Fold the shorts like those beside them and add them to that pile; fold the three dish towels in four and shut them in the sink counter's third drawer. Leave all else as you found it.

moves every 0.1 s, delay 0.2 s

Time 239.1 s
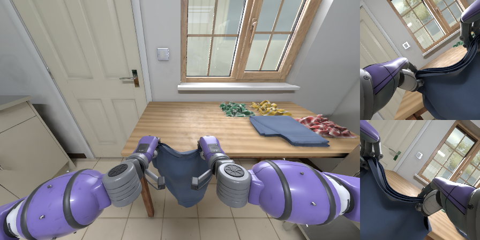C531 R521592340496581558494441581000t518543622i523559626m505556625r488552622e599562275 L475593340506582558494558419000t521445620i521430625m504457623r487446622e399576266 E500532

B500467499
B500469500
B500473500
B500478500
B500484500
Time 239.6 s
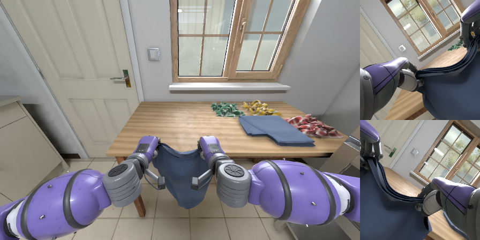C531 R521592340496581558494441581000t518543622i523559626m505556625r488552622e597562275 L475593340506582558494558419000t521445620i521430625m504457623r487446622e398576266 E500532

B500491500
B501496500
B507500500
B517501500
B528500500
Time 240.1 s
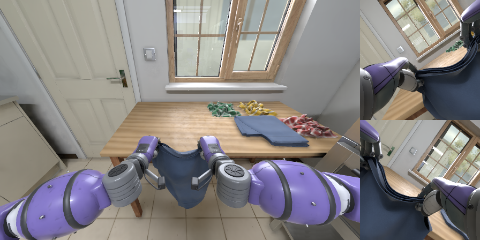C531 R521592340496581559494441581000t518543622i523559626m505556625r488552622e599562275 L475592340506581558494558419000t521445620i521430625m504457623r487446622e399576267 E500532

B540499500
R500501502 B548499500
B557500500
B562500501
B565500501
